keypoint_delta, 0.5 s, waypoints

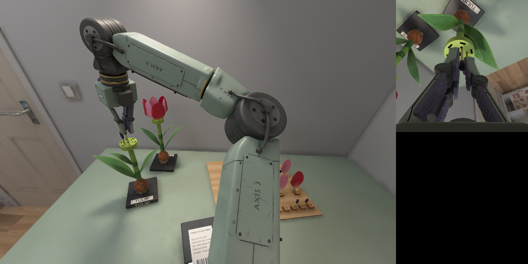R -232 234 411, -14 98 12, -63 1 -78, 7. Base. Head 14 31. Camera 590, 0 52 85, 100 0 0

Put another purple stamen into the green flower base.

R501504501496499496502499503 E499500
